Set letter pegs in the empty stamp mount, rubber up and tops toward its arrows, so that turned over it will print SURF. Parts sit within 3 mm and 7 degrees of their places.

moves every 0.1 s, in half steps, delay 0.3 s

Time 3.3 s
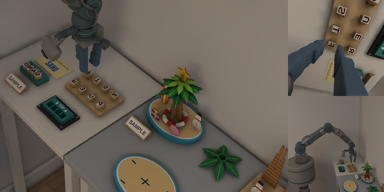C545 R475764530500600500429500430028e426635478

R501526496500502500500
R499528499
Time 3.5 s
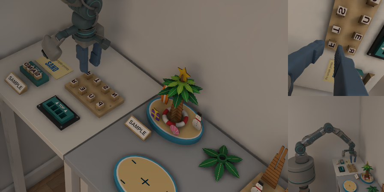C545 R476764530500600500429500430028e426635478

R499526499
R499520499
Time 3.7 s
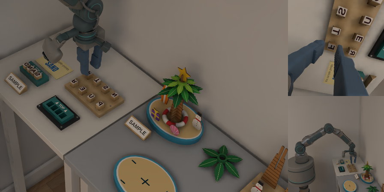C545 R476767530500600500428500430028e427637479

R499510499
R500504500
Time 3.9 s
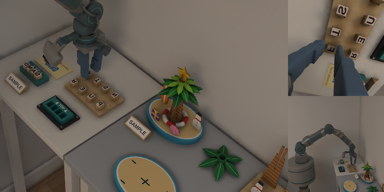C545 R476770530500600500428500431028e428639480

hold
hold
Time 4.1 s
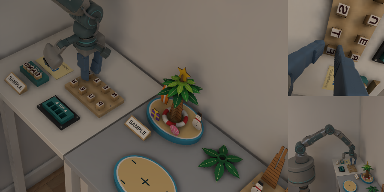C545 R476772530500600500428500431028e429641480

R499496499500500500472
hold
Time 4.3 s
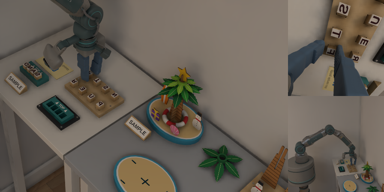C545 R476773530500600500428500431028e429641480

hold
hold
hold
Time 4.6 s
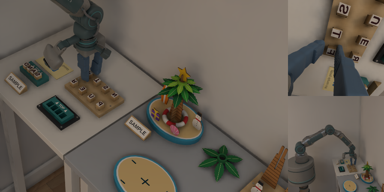C545 R476773530500600500428500431028e429641480

hold
hold
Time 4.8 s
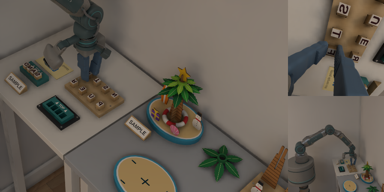C545 R476773530500600500428500431019e429641480

hold
R499484499
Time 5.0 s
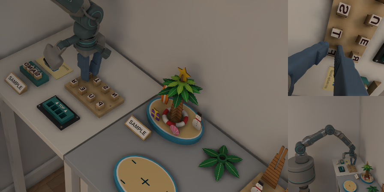C545 R476773530500600500428500431019e429641481

R499470499
R499458499
R497454497500504500500
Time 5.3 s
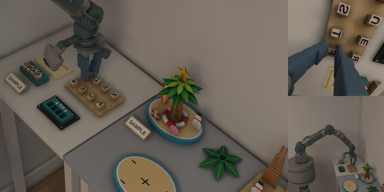C545 R476772530500600500428500431019e429641480

R493460490500520500500
R488476483500542500500
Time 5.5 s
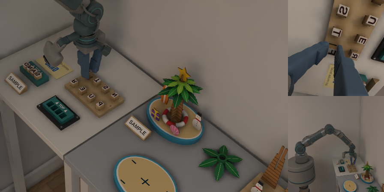C545 R476768530500600500428500431019e428638479

R481488476500568500500
R476494471500586500500
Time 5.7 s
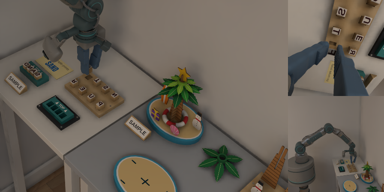C545 R476764530500600500426500433019e427636479

R473496466502598501500
R472498462501606503500
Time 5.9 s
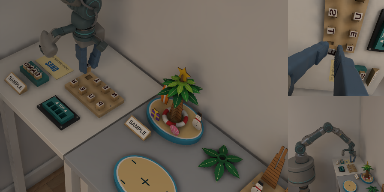C545 R475762528500600500415500448019e426634477

R470498460500610502500
R470498461500610500500
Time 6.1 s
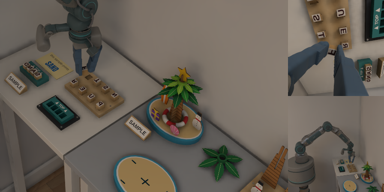C545 R472762525500600500402500480019e425631476

R470498463500610500500
R470498462500610500500
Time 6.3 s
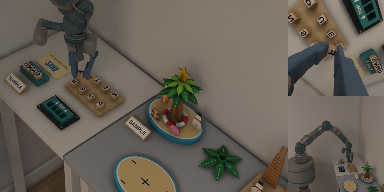C545 R469762520500600500405500530019e423627473

R470498462500610500500
R471498462500610500500
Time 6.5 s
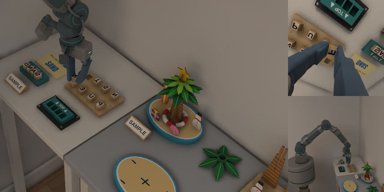C545 R466762517500600500418500557019e423626473

R470498461500612500500
R471498462500610500500
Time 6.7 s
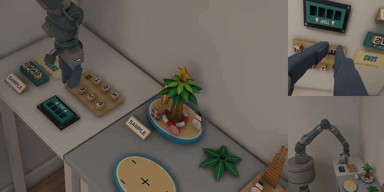C545 R463762513500600500447500585019e422623471

R473496465500604500500
R474498468500596500500
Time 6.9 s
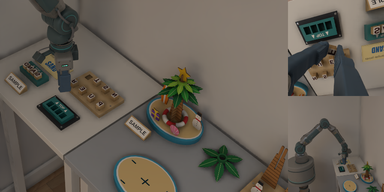C545 R460762509500600500486500599019e420621469

R480504473500578500500
R483512480500556500500
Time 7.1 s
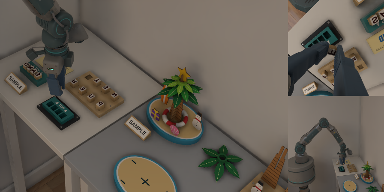C545 R457762504500600500535500594019e419618467

R491518489500530500500
R496522496500510500500
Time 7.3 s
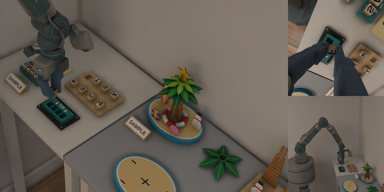C545 R455762502500600500557500582019e418617466

R499518499500502500500
R499512499
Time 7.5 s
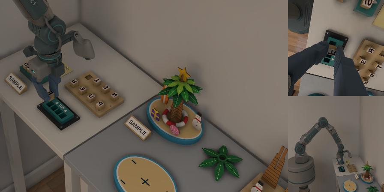C545 R453764500500600500570500571019e418617466

R499506499
hold
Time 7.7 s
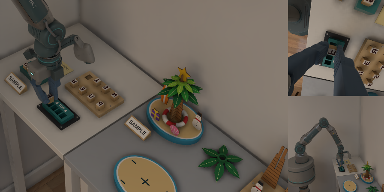C545 R453767500500600500572500570019e419618467

hold
hold
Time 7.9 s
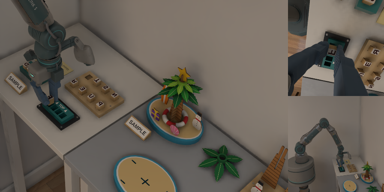C545 R453768500500600500572500570019e420619468

R500502500500502500500
R500506503
R500508503
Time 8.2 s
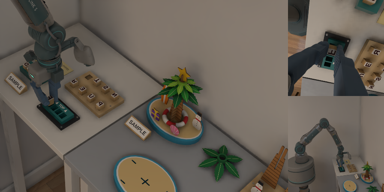C545 R453768500500600500572500570019e420620468

R500508500
R499510499
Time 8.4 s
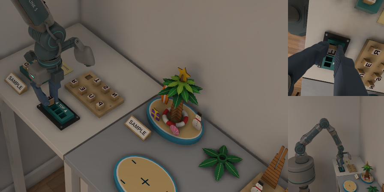C545 R453769501500600499572500569019e421621469

R499512499
hold
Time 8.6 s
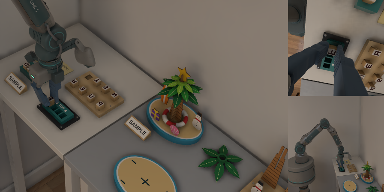C545 R454770501500600499572500569019e421621469

hold
hold
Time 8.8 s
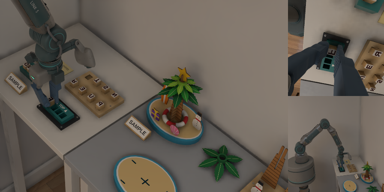C545 R454771501500600500572500569019e421622469

R499498499
hold
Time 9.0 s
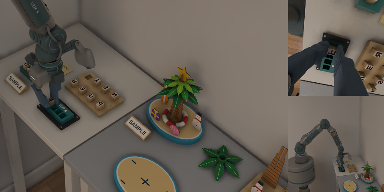C545 R454771501500600499572501569019e422622470

R499498499
hold
R499498499500500500510
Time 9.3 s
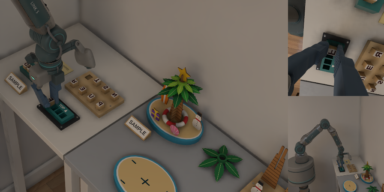C545 R454771501500600499572500569019e422622470

hold
hold
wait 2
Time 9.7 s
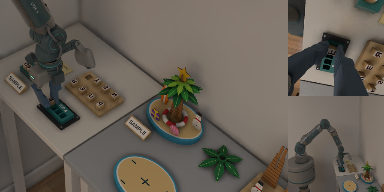C545 R454771501500600499572501569019e422622470

hold
hold
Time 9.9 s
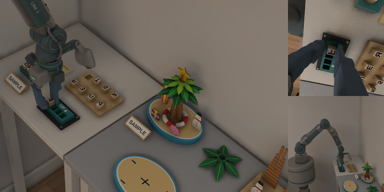C545 R454771501500600499572501569029e422622470

hold
R500490500
R500480500
R500468500
R500462500
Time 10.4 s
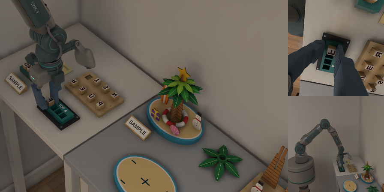C545 R454771501500600499572501569029e422622470

R509470514
R519482532
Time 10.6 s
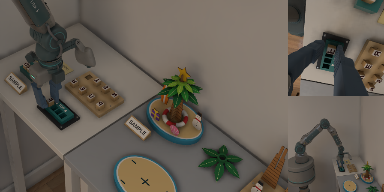C545 R454769501500600499572501569029e421621469

R529492553
R538496567
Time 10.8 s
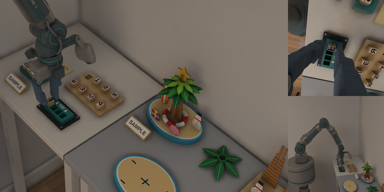C545 R454766501500600499572500569029e419619467

R543498574
R542500571
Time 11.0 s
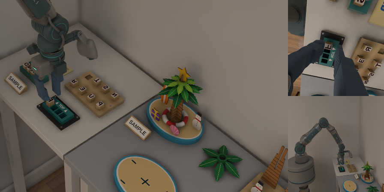C545 R456764504500600499572500569029e419619468

R534506557
R523512542
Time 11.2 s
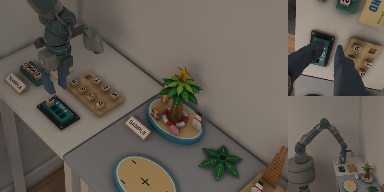C545 R461764514500600499572501569029e421624473

R512508522
R503502506503498500500
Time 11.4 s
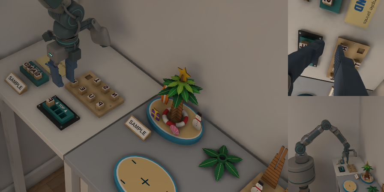C545 R466764521500600499572501569029e423629476

R499496499
R499496499501500499500
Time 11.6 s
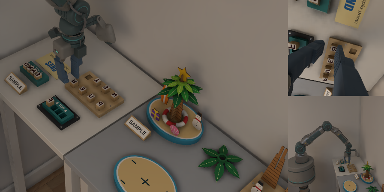C545 R468765524500600499572501569029e423631477

hold
R499498499
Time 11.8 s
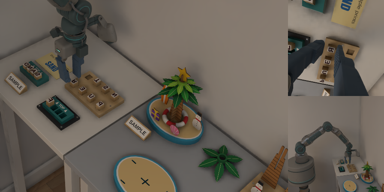C545 R468766526499600499572501569029e424632477

R499500499
R499514499
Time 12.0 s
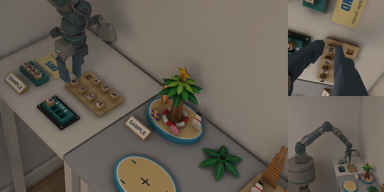C545 R468766525500600500572500570029e424631477

R500528500
R500530500
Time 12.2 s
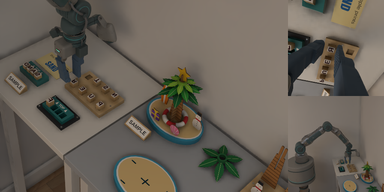C545 R468766526500600500572500569029e424631477

R499520499
R497510497
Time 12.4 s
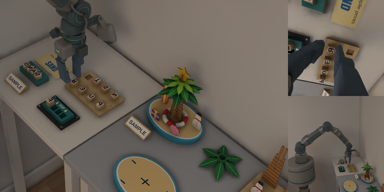C545 R468767526500600500572500569029e424632478

R497504497
hold
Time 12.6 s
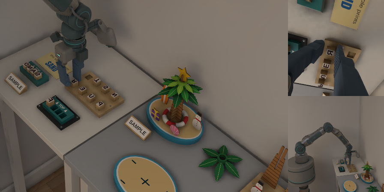C545 R468771526500600500572500569029e425635479

R499498499
R499498499500500500471
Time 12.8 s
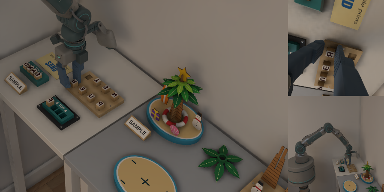C545 R468772526500600500572500569029e425635479

hold
hold
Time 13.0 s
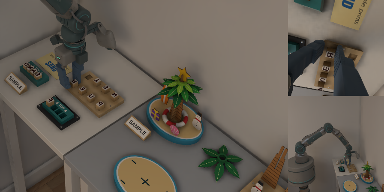C545 R468773526500600500572500569029e425636479

R499496499
hold
hold
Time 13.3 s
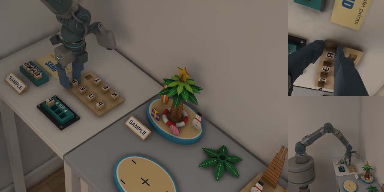C545 R468773526500600500572500569027e426636479

hold
hold
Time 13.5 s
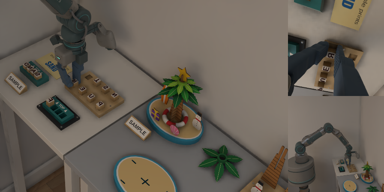C545 R468773526500600500572500569019e425636479

R499486499
R499472499
R499456499
R499452496500498500500
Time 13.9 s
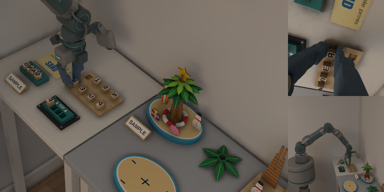C545 R468773526500600500572500569019e425636479

R496460490500480500500
R493474482500458500500
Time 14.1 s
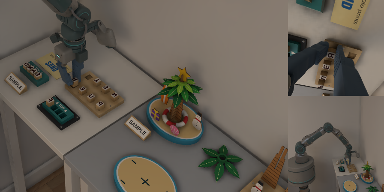C545 R468770526500600500572500569019e425634479

R488486473500432500500
R486492465500414500500
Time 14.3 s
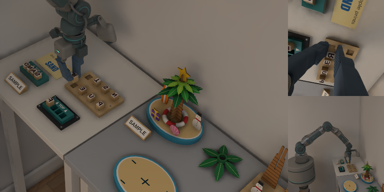C545 R468765526500600500572500570019e423631477

R485496460500400500500
R484498459498394501500
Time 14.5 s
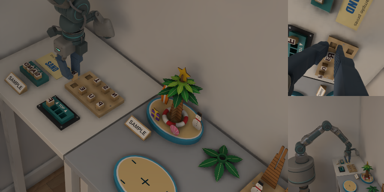C545 R467762524500600500560500580019e422628475

R484498458498390500500
R483498457498390500500
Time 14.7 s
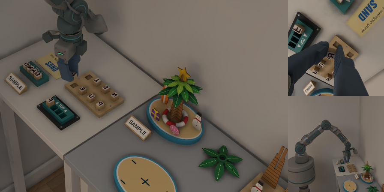C545 R466762520500600500533500595019e422626474

R483498458500390500500
R483498458500390500500
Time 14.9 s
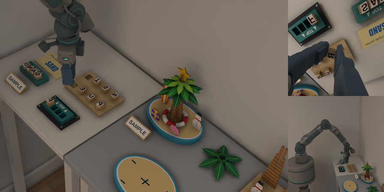C545 R464762516500600500494500600019e421624472

R484498456500388500500
R483498457497388500500
